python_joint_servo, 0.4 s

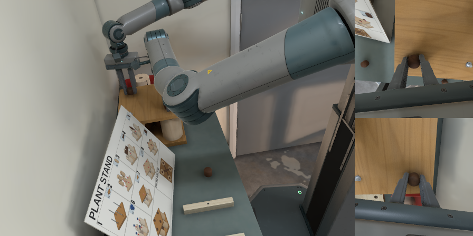R joints 69 32 -80 69 74 -82 -52, 717 -272 175, 0 0 -100, 100 -3 0, 28. L joints 61 -4 -80 78 59 -94 99, 551 -146 174, 0 0 -100, 37 -93 0, 29. Torso joints 912. Base. Camera 434 669 768, 8 -77 -63, -99 -1 -12
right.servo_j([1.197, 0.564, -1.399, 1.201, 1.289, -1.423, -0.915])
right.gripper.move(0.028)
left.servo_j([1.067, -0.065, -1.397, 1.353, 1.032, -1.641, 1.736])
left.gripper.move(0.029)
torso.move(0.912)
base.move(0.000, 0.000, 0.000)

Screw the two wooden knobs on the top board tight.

right.servo_j([1.165, 0.559, -1.334, 1.201, 1.245, -1.454, -0.074])
right.gripper.move(0.000)
left.servo_j([1.148, -0.055, -1.516, 1.357, 1.134, -1.549, 0.934])
left.gripper.move(0.000)
